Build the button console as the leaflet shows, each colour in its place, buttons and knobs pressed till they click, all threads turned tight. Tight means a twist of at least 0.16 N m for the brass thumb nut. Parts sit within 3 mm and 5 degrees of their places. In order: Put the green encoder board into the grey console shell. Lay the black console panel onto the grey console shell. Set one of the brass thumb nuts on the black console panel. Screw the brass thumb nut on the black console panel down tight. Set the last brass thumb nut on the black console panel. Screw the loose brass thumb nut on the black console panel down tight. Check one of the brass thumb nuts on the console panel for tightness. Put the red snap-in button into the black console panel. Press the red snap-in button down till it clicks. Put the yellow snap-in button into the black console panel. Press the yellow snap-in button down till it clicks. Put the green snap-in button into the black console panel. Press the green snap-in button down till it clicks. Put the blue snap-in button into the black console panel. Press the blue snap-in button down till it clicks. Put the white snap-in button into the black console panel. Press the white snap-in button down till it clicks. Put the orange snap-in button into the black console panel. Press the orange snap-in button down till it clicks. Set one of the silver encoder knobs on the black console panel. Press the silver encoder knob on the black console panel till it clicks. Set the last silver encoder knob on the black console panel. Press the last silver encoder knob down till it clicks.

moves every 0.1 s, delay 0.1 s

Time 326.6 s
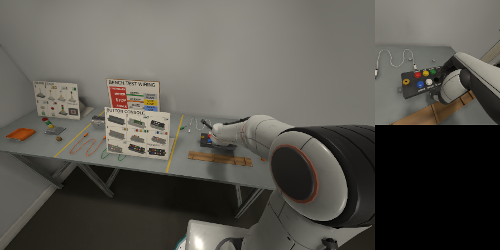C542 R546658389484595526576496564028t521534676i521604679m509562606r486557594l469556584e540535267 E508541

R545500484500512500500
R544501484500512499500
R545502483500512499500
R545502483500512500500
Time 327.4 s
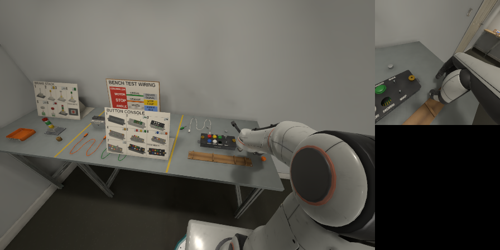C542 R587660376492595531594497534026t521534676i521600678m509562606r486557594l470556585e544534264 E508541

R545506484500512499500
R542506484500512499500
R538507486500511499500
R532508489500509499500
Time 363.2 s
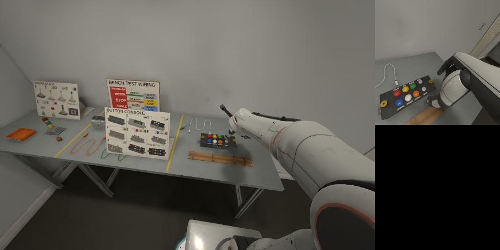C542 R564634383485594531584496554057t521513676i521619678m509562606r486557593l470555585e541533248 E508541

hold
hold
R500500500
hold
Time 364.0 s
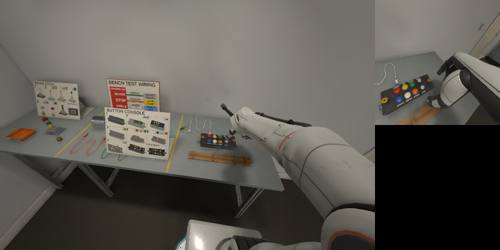C542 R564632381484594531584497554057t521513676i521620678m509562606r486557593l470555585e541533244 E508541

hold
hold
hold
hold
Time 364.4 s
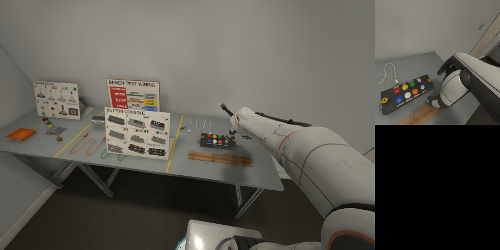C542 R564633381484594531584497554057t521513676i521620678m509562606r486557593l470555585e541533244 E508541

done
